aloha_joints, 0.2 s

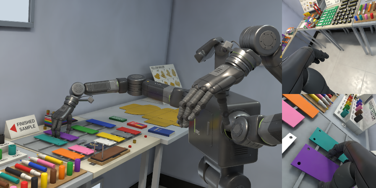R joints 105 59 -107 65 125 -54 -47, 599 -406 23, 0 0 -100, 74 67 0, 54, tips 15 12 125, 24 81 126, 6 81 125, -10 40 64, -21 39 58. L joints 19 112 24 88 110 -89 7, 382 493 354, 0 0 -100, -100 0 0, 96, tips 15 12 123, 21 -106 124, 4 -106 125, -13 -107 122, -28 -104 102. Torso joints 212. Base. Camera 788 1195 556, -32 -93 -19, -95 31 10
[0.339, 1.954, 0.418, 1.529, 1.920, -1.549, 0.114, 1.00, 0.015, 0.012, 0.123, 0.021, -0.106, 0.124, 0.004, -0.106, 0.125, -0.013, -0.107, 0.122, -0.028, -0.104, 0.102, 1.833, 1.025, -1.876, 1.131, 2.184, -0.948, -0.827, 0.56, 0.015, 0.012, 0.125, 0.024, 0.081, 0.126, 0.006, 0.081, 0.125, -0.010, 0.040, 0.064, -0.021, 0.039, 0.058, 0.212, 0.000, 0.000, 0.000]

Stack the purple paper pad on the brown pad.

[0.340, 1.953, 0.418, 1.530, 1.919, -1.549, 0.114, 1.00, 0.015, 0.012, 0.123, 0.021, -0.106, 0.124, 0.004, -0.106, 0.125, -0.013, -0.107, 0.122, -0.028, -0.104, 0.102, 1.913, 1.037, -1.897, 1.164, 2.142, -0.971, -0.724, 0.40, 0.016, 0.025, 0.123, 0.023, 0.073, 0.125, 0.006, 0.073, 0.123, -0.010, 0.040, 0.061, -0.020, 0.040, 0.055, 0.213, 0.000, 0.000, 0.000]
